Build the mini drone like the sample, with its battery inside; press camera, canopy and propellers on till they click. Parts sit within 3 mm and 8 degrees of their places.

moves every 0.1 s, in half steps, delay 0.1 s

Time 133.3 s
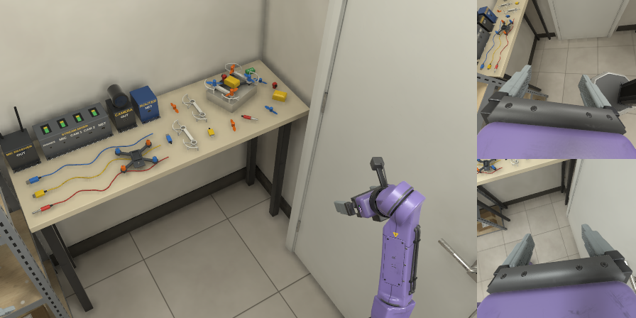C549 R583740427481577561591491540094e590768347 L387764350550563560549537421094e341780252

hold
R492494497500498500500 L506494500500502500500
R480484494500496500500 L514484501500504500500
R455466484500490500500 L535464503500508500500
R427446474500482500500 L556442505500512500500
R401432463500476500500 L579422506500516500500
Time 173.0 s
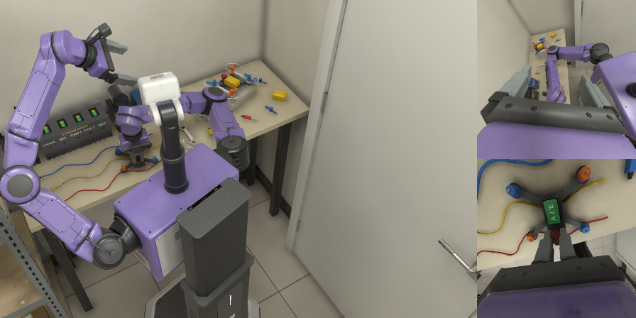C549 R420820526498600505593500538017e486789571 L433704512559563551535536414094e376724425

R500518500
R500522500
hold
R500512500
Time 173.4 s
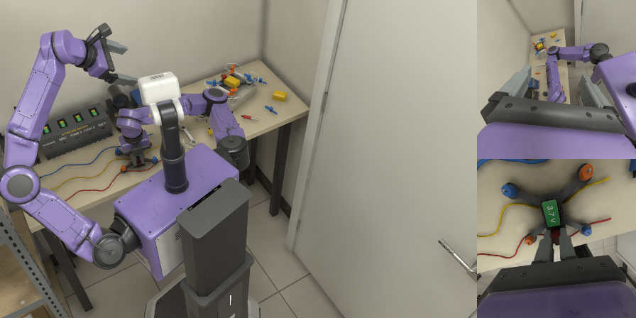C549 R420823526498600505593500537017e487791571 L433704512559563551535536414094e376724425

hold
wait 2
R500500500
R500488500
R500474500
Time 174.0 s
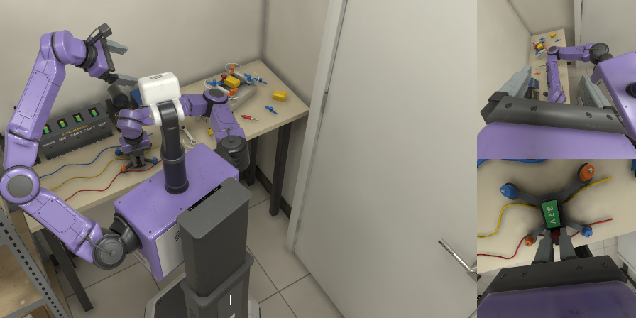C549 R420823526497600505593501537017e487790571 L433704511559563551535537414094e376724425

R500462500
R500460500
R501468499
hold
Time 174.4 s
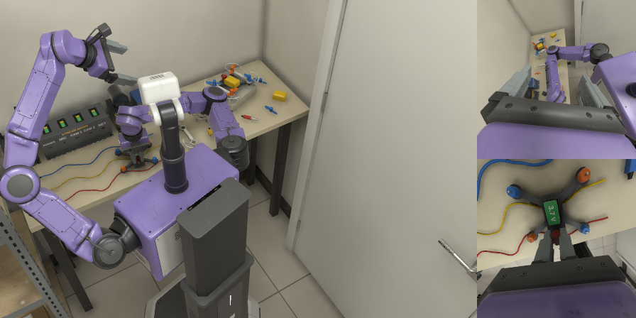C549 R420818526498600505593500538017e486787571 L433704512559563551535536414094e376724425

hold
hold
R500498500
hold
hold
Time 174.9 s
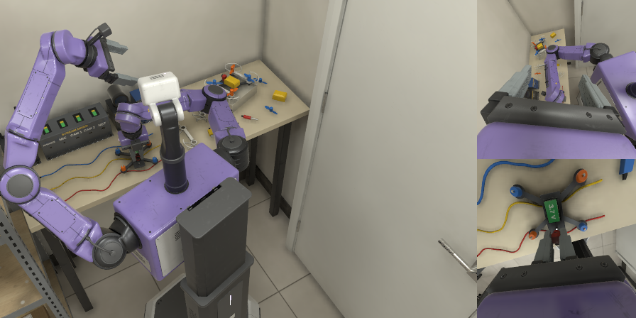C549 R420816526498600505593500537017e486786571 L433704512559563551535536414094e376724425

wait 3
R513494505
R529488511
R561476525500498500500
R589466535e591486516
R614460547500496497500e621488516
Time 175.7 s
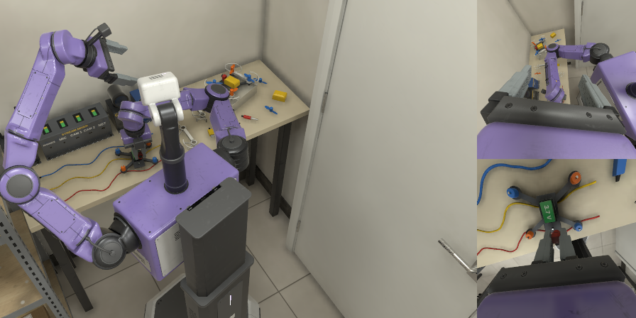C549 R425814528497600505593501538017e494785573 L433704512559563551535536414094e376724425

R628460553500496497500e647476509
R633464559500496497500e667470493
R633466562501496499500e679466476
R633472565
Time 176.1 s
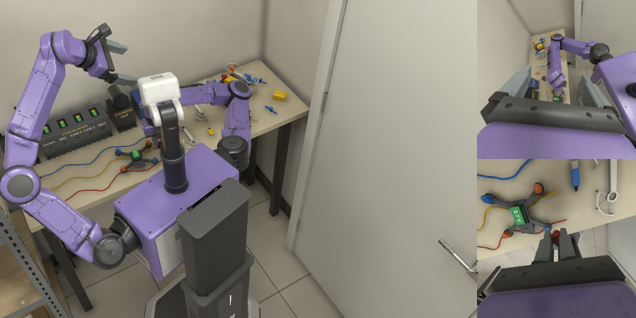C549 R445808537497600505592501540017e518781573 L433704512559563551535536414094e376724425

R635474569500496497500
R631480575499496499500
R628482580499496499500
R627484584500496500500
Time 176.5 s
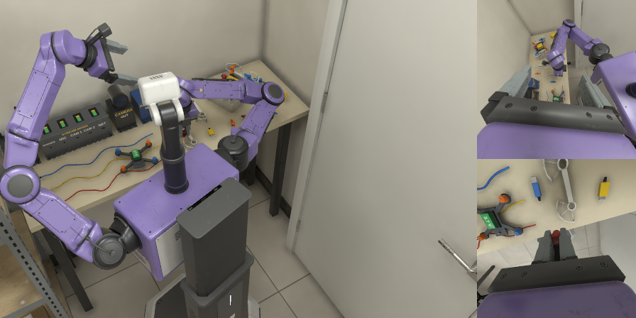C549 R465804548497600505591501542017e547778561 L433704512559563551535536414094e376724425

R624486587501496499500
R621488593501496499500
R618492598500496497500e576488400
R615494604500496497500
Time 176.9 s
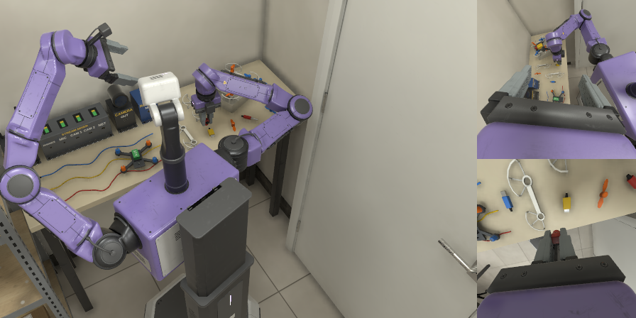C549 R485802562497600505590501544017e564778543 L433704512559563551535536414094e376724425

R612496606501496499500
R609496609501496499500
R606500612501496499500
R604502616
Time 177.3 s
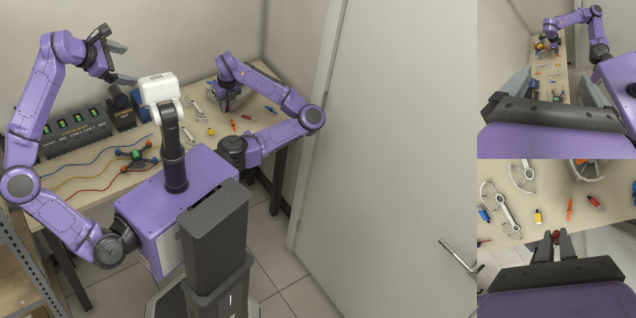C549 R502801578497600504589501546017e570775533 L433704512559563551535536414094e376724425

R601504619501496499500
R598506621
R594508623501496499500e488482519
R593510624
